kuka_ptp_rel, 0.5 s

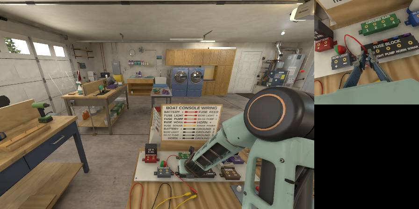R joints 34 24 34 136 32 -17 -41, 530 -23 79, 62 -1 -79, -1 -100 1, 10. Torso joints 326. Base. Camera 13 136 684, 94 1 -34, 1 -100 0

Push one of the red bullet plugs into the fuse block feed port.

PTP_REL {A1 0.11, A2 3.18, A3 0.25, A4 0.09, A5 -1.68, A6 -2.98, A7 0.57}
GRIP(0.0)
